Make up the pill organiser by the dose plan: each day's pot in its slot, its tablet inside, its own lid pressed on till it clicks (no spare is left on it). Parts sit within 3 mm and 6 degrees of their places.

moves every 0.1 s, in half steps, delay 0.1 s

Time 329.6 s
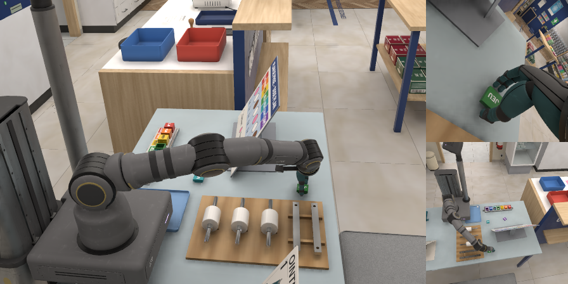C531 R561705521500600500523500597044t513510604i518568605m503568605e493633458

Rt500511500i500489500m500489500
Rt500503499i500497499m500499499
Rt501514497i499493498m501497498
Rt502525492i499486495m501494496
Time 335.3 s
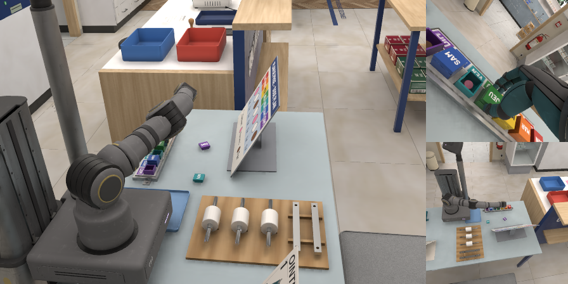C531 R445698582500600500401500514028t512519604i518559605m503560605e464634506

R501522499
R500524497
R501498499500500500500
hold
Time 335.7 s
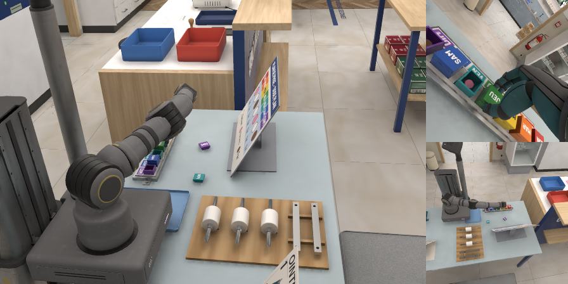C531 R445698582500600500401500514027t513519604i518559605m503559604e464635506

hold
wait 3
Rt501516496i500490498m500494499
Rt500502500i500499500m500499500
Rt500499500i500501500m500501500
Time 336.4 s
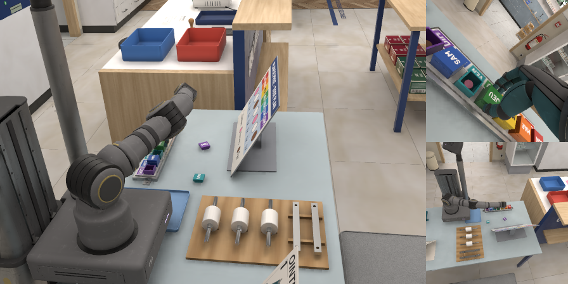C531 R445698582500600500401500514029t513518604i518560605m503560605e465634505

Rt500499500i500501500m500502500
Rt500499500i500502500m500502500
Rt500498500i500502500m500503500
Rt500494500i500506500m500505500
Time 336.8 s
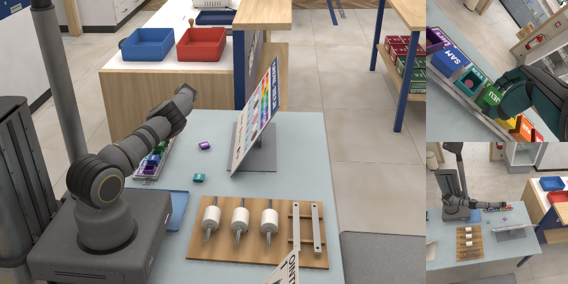C531 R445698582500600500401500514034t513516604i518562605m503562605e465634505

Rt500495500m500504500
Rt500497500i500503500
hold
R500482497t500496500i500504500m500505500
